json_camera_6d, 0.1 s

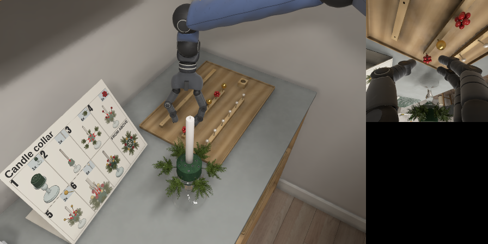R 9 -15 1119, -3 91 42, 100 6 -5, 52, tips 0 -38 177, 15 37 178, -15 37 178. Base. Camera 898, 0 -68 -73
{"arm": {"position": [0.009, -0.015, 1.119], "rotation": [0.066, -0.418, 0.906, 0.997, 0.058, -0.046], "gripper": 0.052, "thumb": [0.000, -0.038, 0.177], "index": [0.015, 0.037, 0.178], "middle": [-0.015, 0.037, 0.178]}, "base": [0.000, 0.000, 0.000]}

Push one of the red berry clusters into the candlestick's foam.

{"arm": {"position": [0.009, -0.010, 1.119], "rotation": [0.067, -0.418, 0.906, 0.997, 0.058, -0.047], "gripper": 0.042, "thumb": [0.000, -0.035, 0.176], "index": [0.015, 0.035, 0.177], "middle": [-0.015, 0.034, 0.177]}, "base": [0.000, 0.000, 0.000]}
